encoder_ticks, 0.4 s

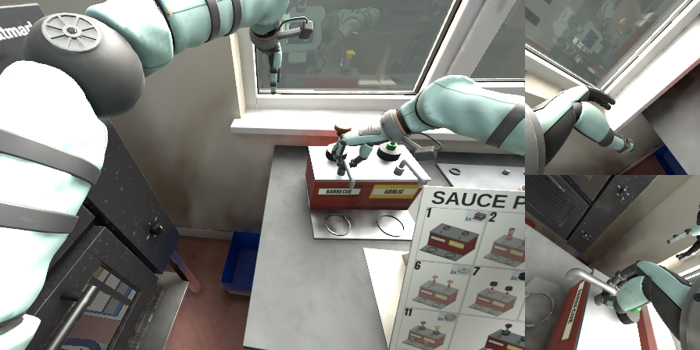R joints 99 56 -78 81 143 -60 -28, 592 -74 161, 5 13 -99, 18 97 14, 3, tips 13 31 103, 20 45 104, 5 48 105. L joints 128 35 -106 42 127 -78 64, 723 119 296, 0 -1 -100, -99 -14 0, 67, tips 12 0 105, 20 -79 105, 6 -79 106. Torso joints 181. Base. Head 13 31. Camera 190 19 484, 70 19 -68, 22 -97 -5
3176,2688,1164,2975,3674,1362,1734,3,13,31,103,20,45,104,5,48,105,3503,2443,838,2527,3490,1158,2771,67,12,0,105,20,-79,105,6,-79,106,181,0,0,2048,2197,2406

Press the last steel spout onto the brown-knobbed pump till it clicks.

3179,2690,1163,2978,3675,1358,1739,0,13,35,102,19,44,104,5,44,104,3505,2446,837,2535,3489,1159,2775,66,12,0,105,20,-79,105,6,-79,106,182,0,0,2048,2197,2406
